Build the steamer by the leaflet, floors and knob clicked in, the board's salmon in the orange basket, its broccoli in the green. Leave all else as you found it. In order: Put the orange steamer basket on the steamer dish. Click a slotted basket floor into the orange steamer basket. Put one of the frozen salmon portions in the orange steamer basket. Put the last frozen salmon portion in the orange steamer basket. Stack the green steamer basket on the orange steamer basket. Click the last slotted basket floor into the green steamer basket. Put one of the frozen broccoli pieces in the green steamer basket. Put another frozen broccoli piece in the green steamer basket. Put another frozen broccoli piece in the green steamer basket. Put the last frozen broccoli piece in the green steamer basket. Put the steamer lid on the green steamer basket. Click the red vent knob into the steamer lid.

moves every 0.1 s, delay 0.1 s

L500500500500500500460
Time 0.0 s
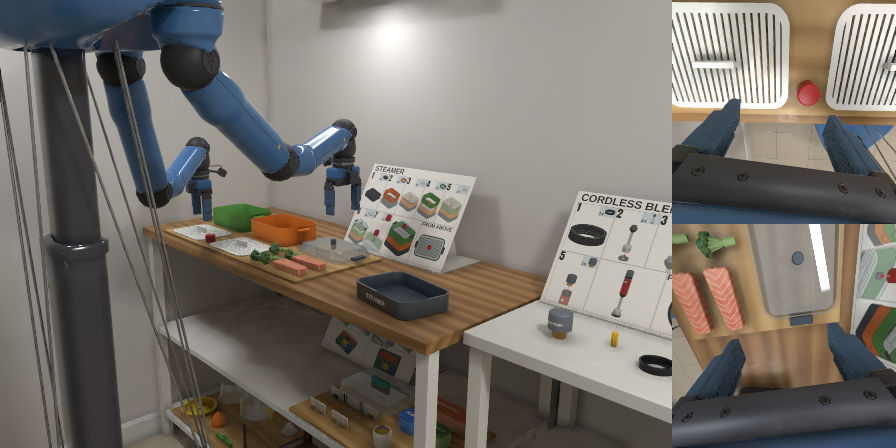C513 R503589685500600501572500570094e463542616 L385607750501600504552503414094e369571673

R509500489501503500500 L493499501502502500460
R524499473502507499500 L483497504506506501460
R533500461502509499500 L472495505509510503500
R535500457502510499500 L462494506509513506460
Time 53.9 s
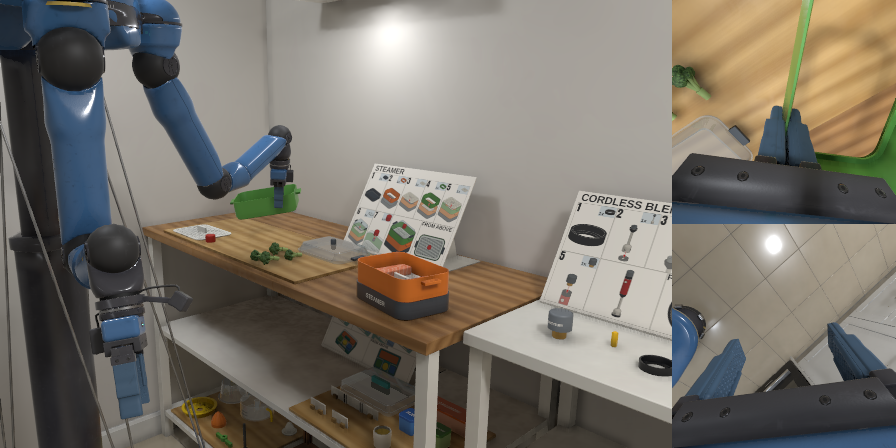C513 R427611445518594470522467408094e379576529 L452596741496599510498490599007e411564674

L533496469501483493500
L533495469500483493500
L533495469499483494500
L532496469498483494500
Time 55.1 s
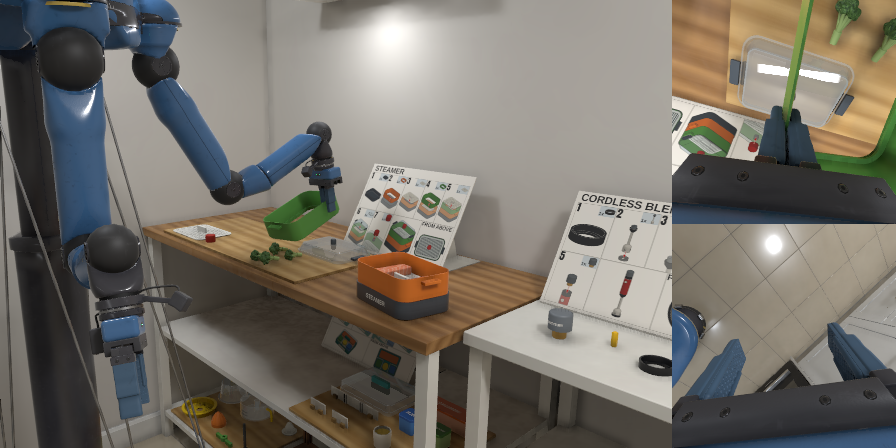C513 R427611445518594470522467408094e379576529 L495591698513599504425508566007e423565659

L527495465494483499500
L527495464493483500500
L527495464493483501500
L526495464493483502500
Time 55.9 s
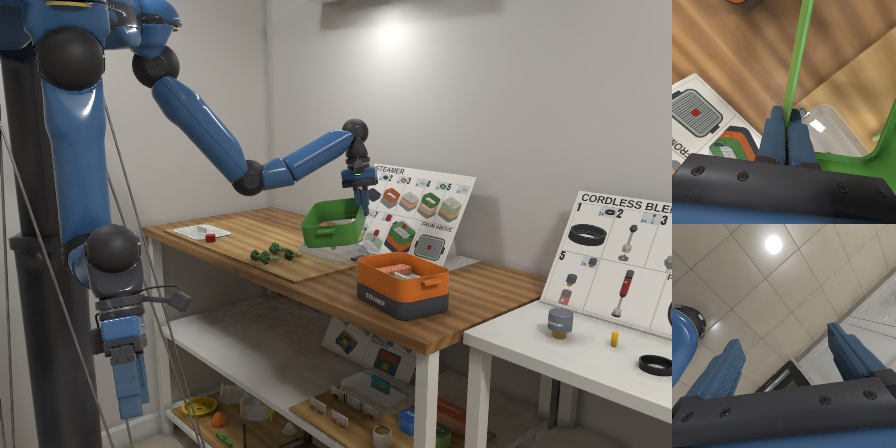C513 R427611445518594470522467408094e379576529 L519587665510599492402511516007e440558651

L525495463495483504500
L526495462495482503500
L526495462496482502500
L526495462496482501500
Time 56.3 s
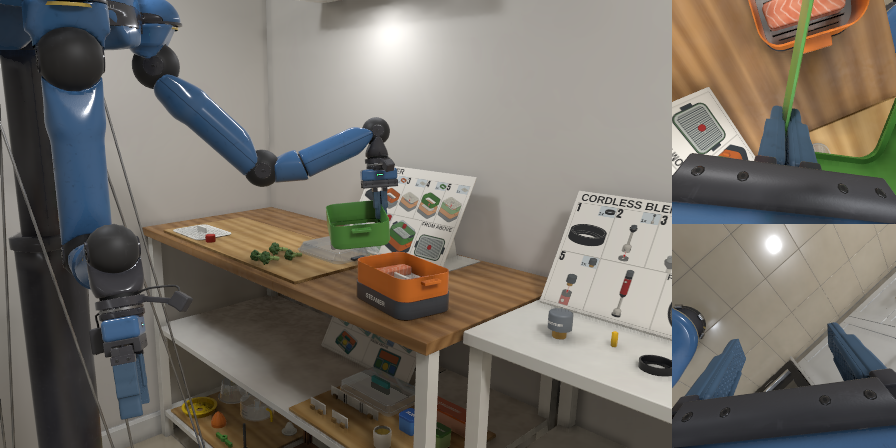C513 R427611445518594470522467408094e379576529 L531585649507599487401506489007e449551646

L526495462496482501500
L527498462496482501500
L527502462496482501500
L523511468496485501500
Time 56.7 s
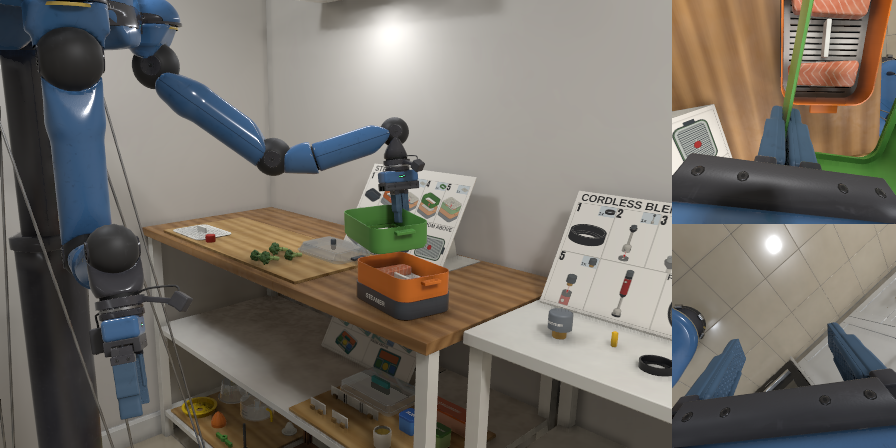C513 R427611445518594470522467408094e379576529 L543585632509598484408502461007e457542639

L515521479497490500500
L508521490498495500500
L503510497
L500501501
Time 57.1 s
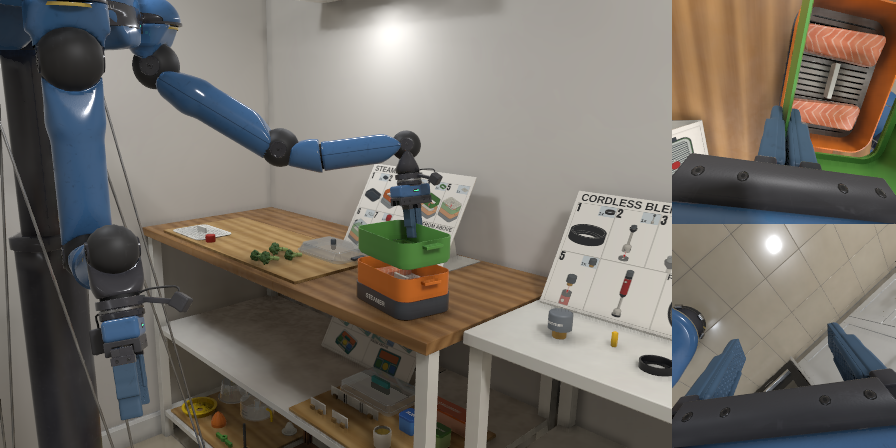C513 R427611445517594471522467408094e379577529 L549592623510598482414500449007e462536635

hold
hold
hold
L499508499499500501500
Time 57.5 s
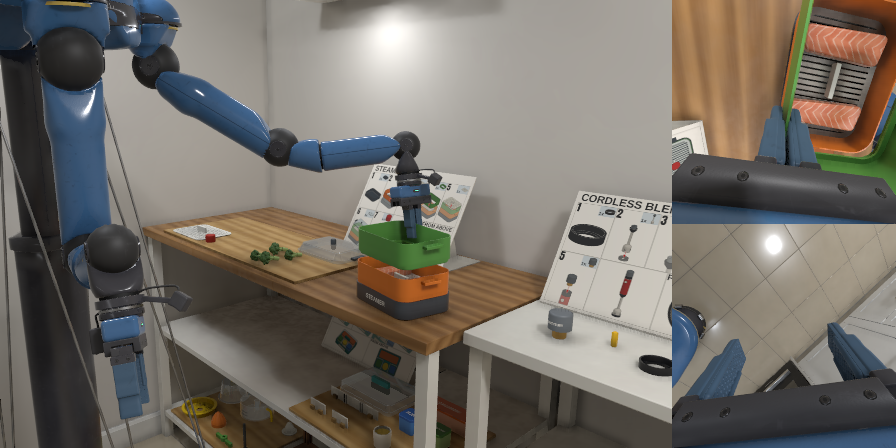C513 R427611445518594470522467408094e379576529 L549592624511598482414500449007e462536635

L498515498499500502500
L499513499
L500509499
L499507500
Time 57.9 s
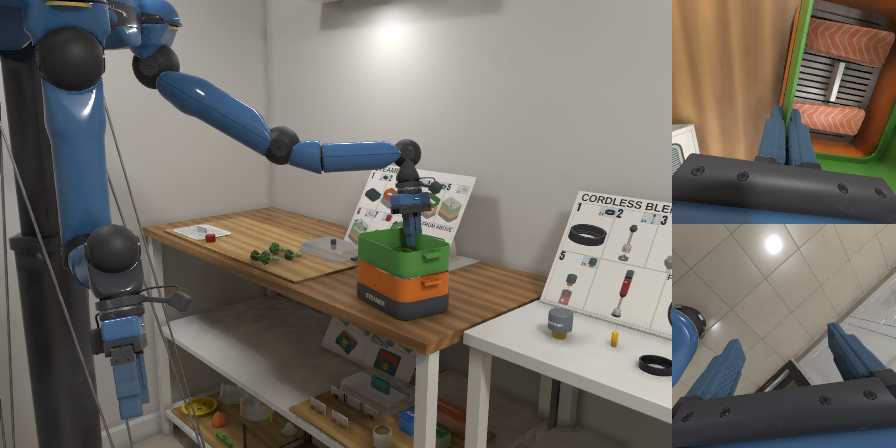C513 R427611445518594470522467408094e379576529 L548598623509598481414498449007e463535635

L499505500
L500503500
hold
hold
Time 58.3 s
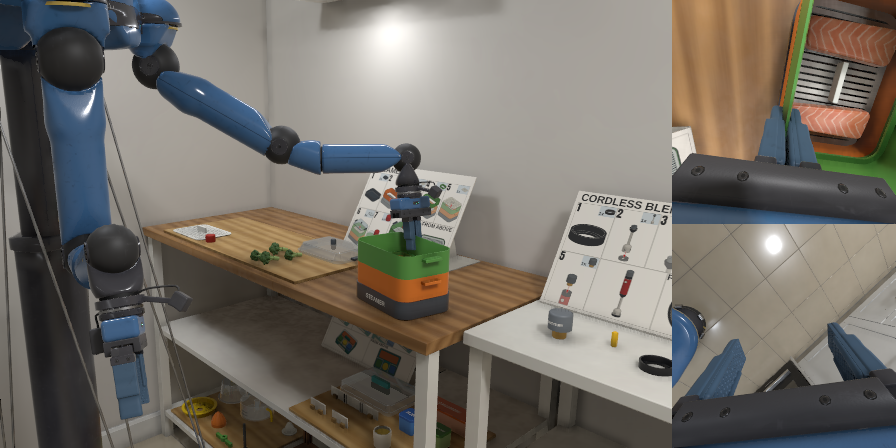C513 R427611445518594470522467408094e379576529 L548600623509598481414498449007e463534635

hold
hold
L499500500
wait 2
L499501500500500500540
L499501500500500500540
L499501500500500501540
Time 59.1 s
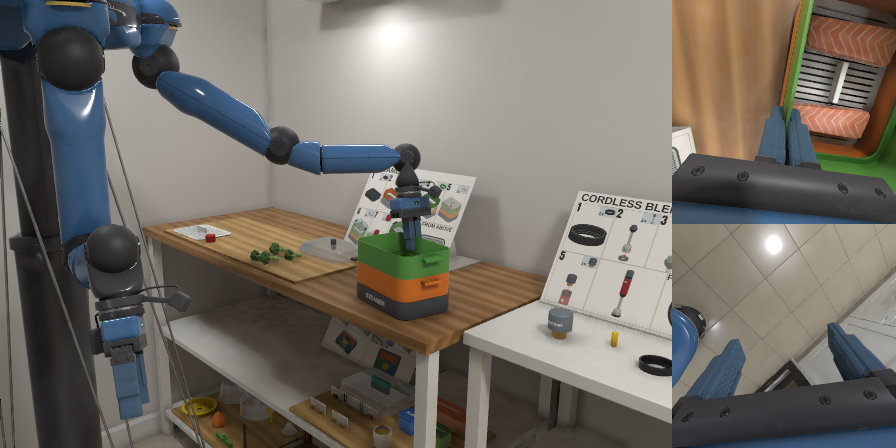C513 R427611445518594470522467408094e379576529 L548600623509598481414499449007e463535635

L499501499500500501540
L500500500500500500540
L500499500500500500540
L500499500500500500530
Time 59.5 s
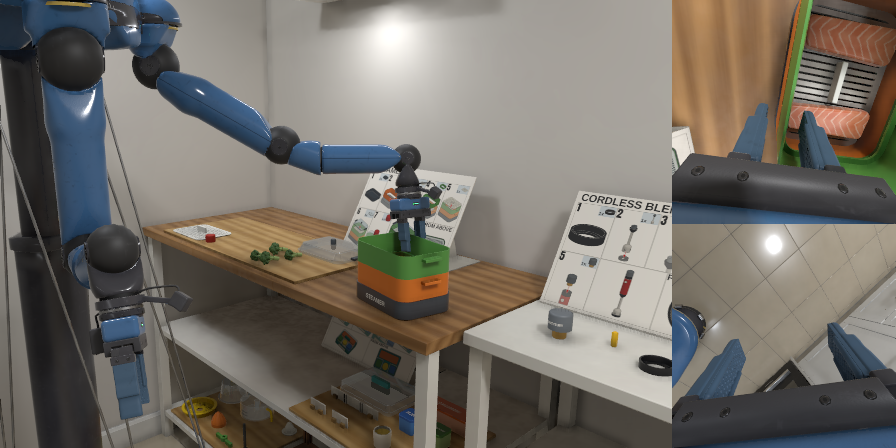C513 R427611445518594470522467408094e379577529 L548600623509598481414498449044e463534635

hold
hold
hold
L500490500
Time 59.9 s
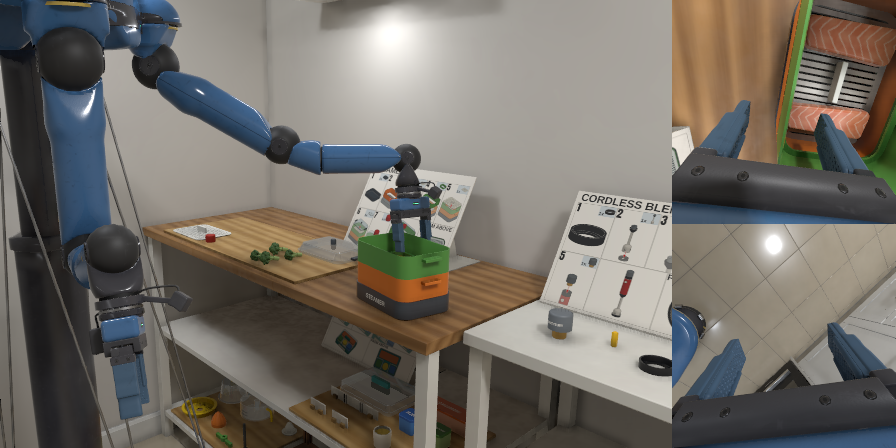C513 R427611445518594470522467408094e379576529 L548600623509598481414498449074e463534635

L500474500500500499500
L500460501500500498500
L499452502500500497500
L492458509501501494500
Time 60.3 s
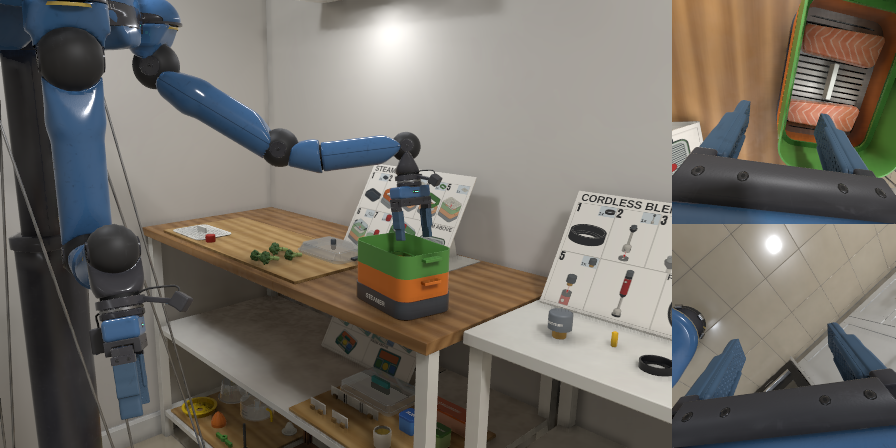C513 R427611445518594470522467408094e379576529 L548590623510598481414500449074e462536635

L479474520502504492500
L469490529503507491500
L465501534505508490500
L463508537506507490500
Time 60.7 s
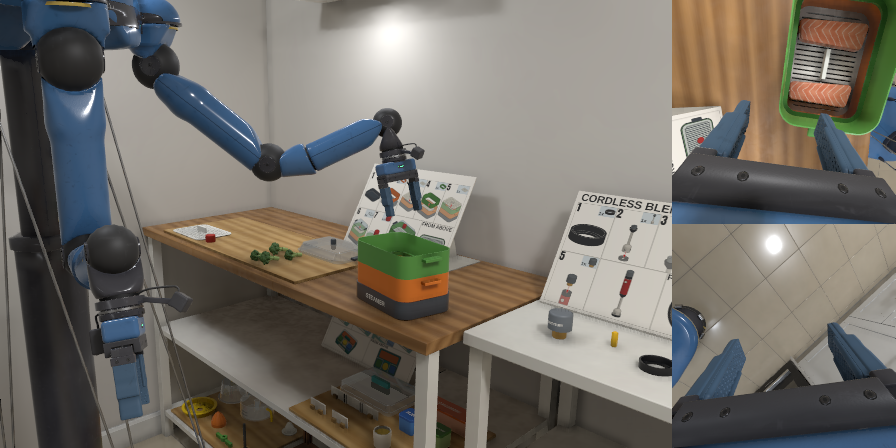C513 R427611444518594471522467408094e379577529 L540577630521596483412511455074e453548638

L462510537506507491500
L462510536507508493500
L461510536508508496500
L460510536508508498500
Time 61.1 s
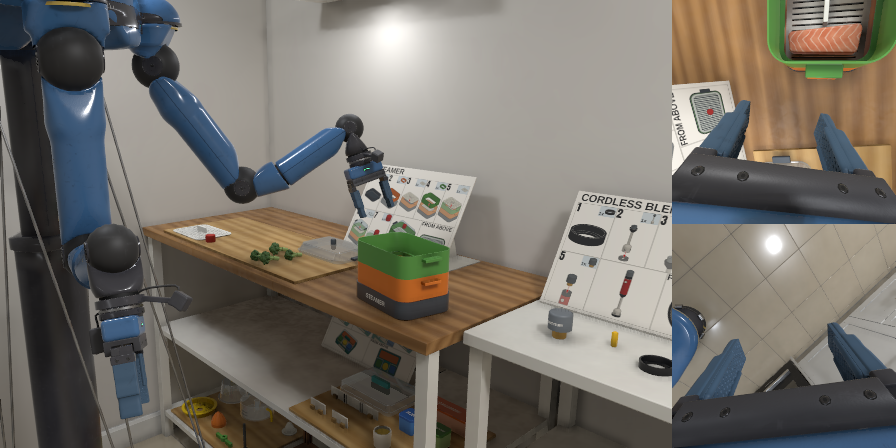C513 R427611445518594470522467408094e379576529 L524581646533594489410528466074e434563643

L460510537508508500500
L460510537508508501500
L460510537508508501500
L461510537508508501500
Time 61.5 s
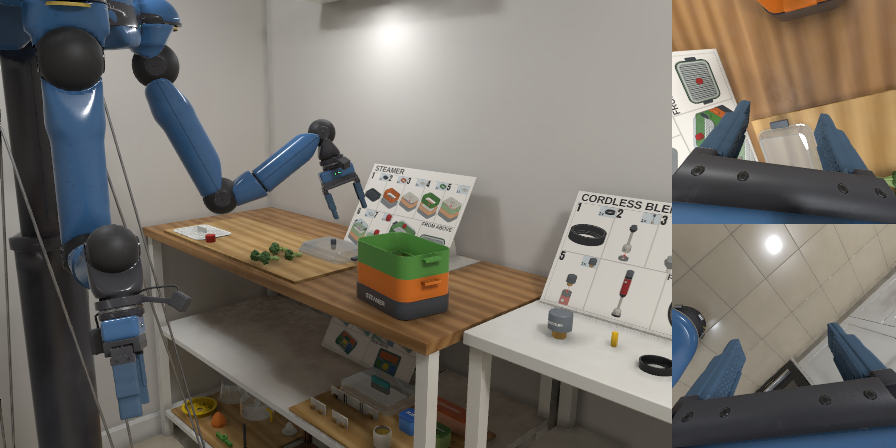C513 R427611445518594470522467408094e379576529 L506584662534594496407533481074e420570646

L460510536507508502500
L460510536507508502500
L460509537508508502500
L460509537508508503500
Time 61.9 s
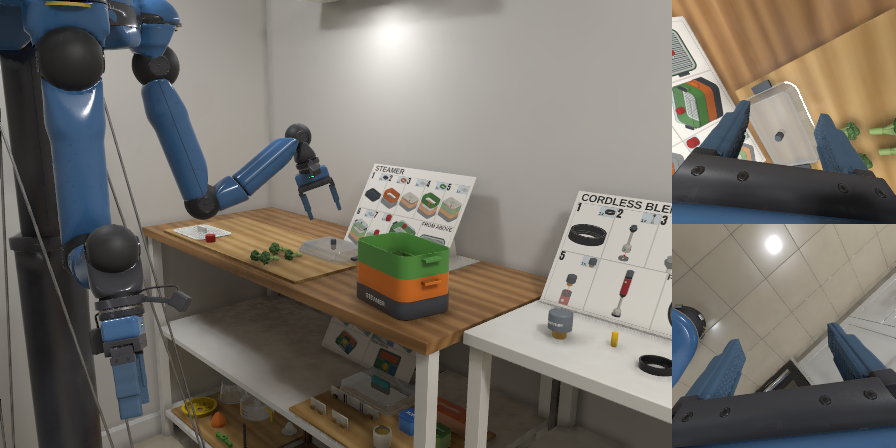C513 R427611445518594471522467408094e379576529 L489589678533595502406533497074e408573646

L460510536508508503500
L460510536508508503500
L460509536508507503500
L460509537507507504500
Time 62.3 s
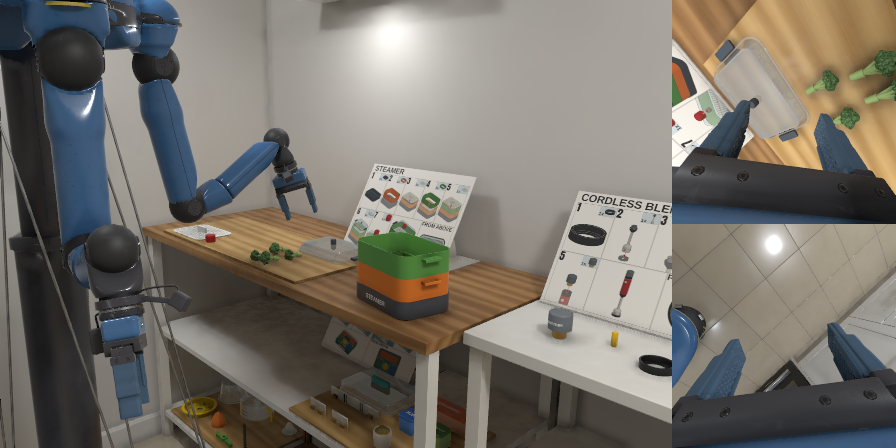C513 R427611445518594470522467408094e379576529 L471593694530595510405529512074e398575645

L460509537507508504500
L460510537507508504500
L460510537507508505500
L460509537507508505500
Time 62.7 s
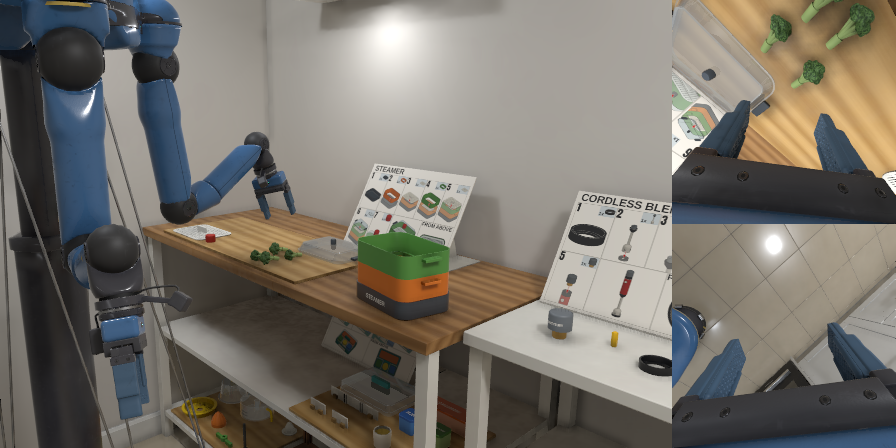C513 R427611445518594471522467408094e379576529 L453596710527595516406522526074e393576644

L460509536507508505500
L460509536506507505500
L459509537506507505500
L459509538506508505500
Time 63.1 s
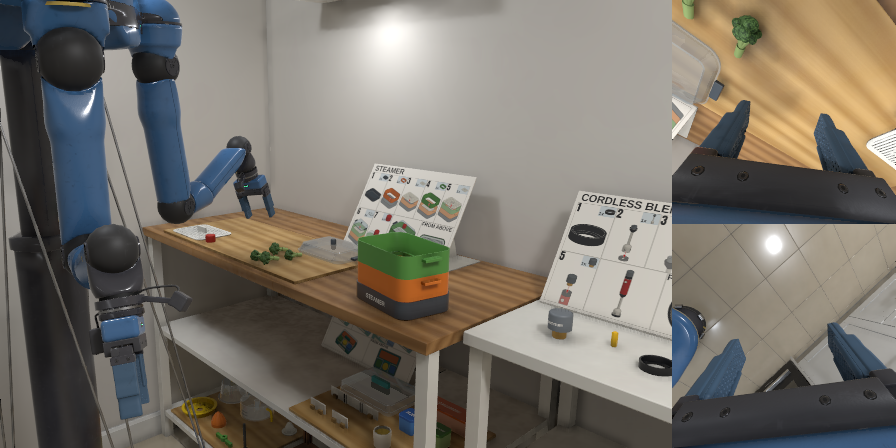C513 R427611445518594471522467408094e379576529 L435600726523595521409513539074e391576646

L460509537505508506500
L460509536505508505500
L460509536505508505500
L460509537505508505500
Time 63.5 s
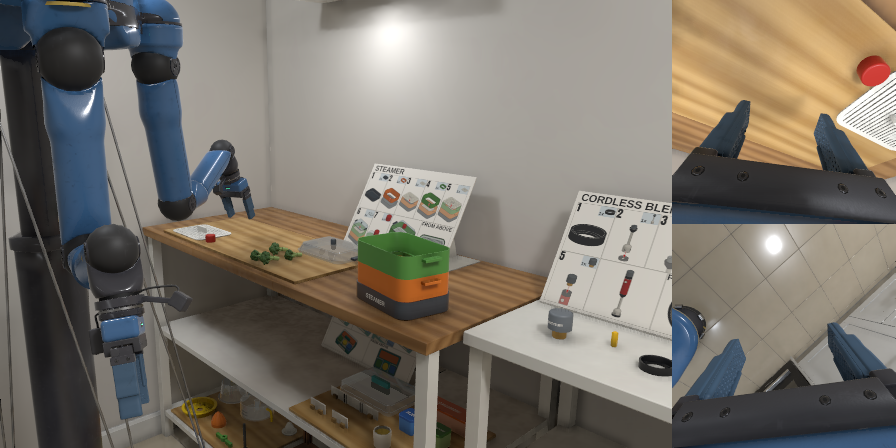C513 R427611445518594471522467408094e379576529 L418604741519595526414503551074e390575652

L460509537504508505500
L459508536502508505500
L460509535499508505500
L460509535497508504500
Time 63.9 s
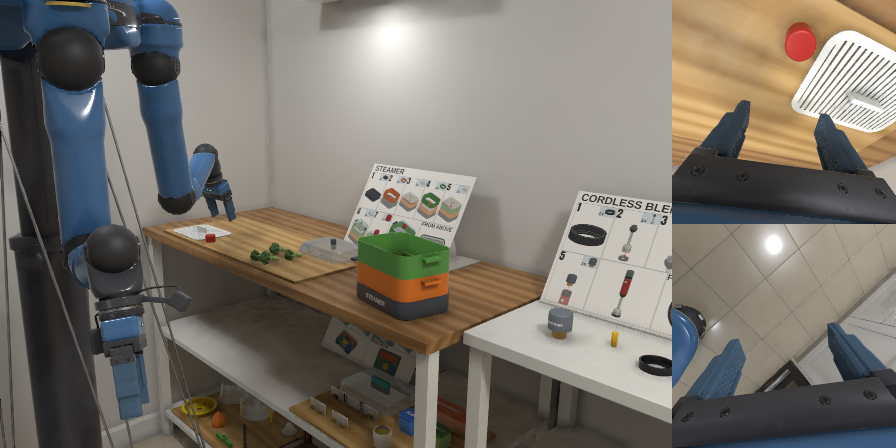C513 R427611445518594471522467408094e379576529 L400608757516595528421495562074e387572663

L460509535496509504500
L464508531495509503500
L471506524493507501500
L480503515493504500500
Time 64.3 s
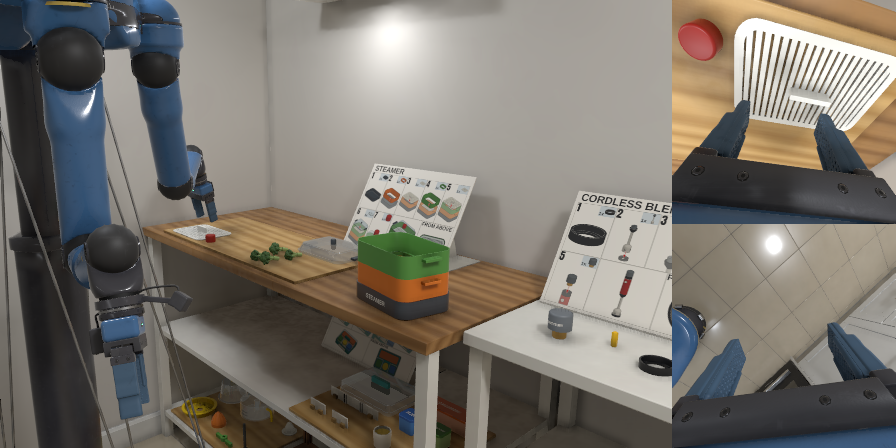C513 R427611445518594470522467408094e379576529 L381613773515597518432497573074e380562685

L491501506497502500500
hold
hold
hold
